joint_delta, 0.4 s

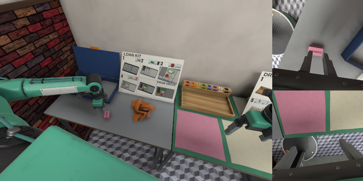R joints 88 63 -85 127 -89 93 -129, 452 -274 233, 1 0 -100, 22 -98 0, 110. L joints 46 77 -66 126 71 -81 165, 411 378 80, -1 0 -100, 89 45 0, 27. Torso joints 668. Base. Head 24 46. Camera 128 32 659, 63 28 -73, 40 -92 0

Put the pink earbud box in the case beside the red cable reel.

L497498500503497505509500 B500500500
